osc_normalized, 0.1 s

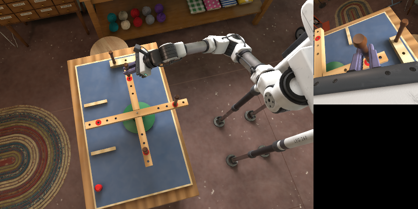R 786 -311 161, 81 -13 -57, -16 -99 0, 14. Base. Camera 756 177 1062, -7 -31 -95, -97 22 0

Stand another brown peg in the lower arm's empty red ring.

[0.003, 0.009, -0.004, 0.004, 0.013, -0.001, 0.99, 0.000, 0.000, 0.000]
